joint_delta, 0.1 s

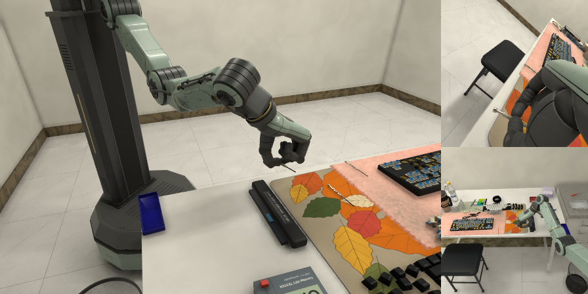R joints 27 58 53 37 -99 -68, 765 -209 52, 0 0 -100, 63 77 0, 0, tips 22 48 128, 25 66 130, 8 54 76, -14 52 67. Torso joints 412. Camera 935 -766 432, -45 74 -49, 86 50 -4

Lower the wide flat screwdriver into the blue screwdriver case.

R532484549515460502500t500503498i500495497m500500500r500500500
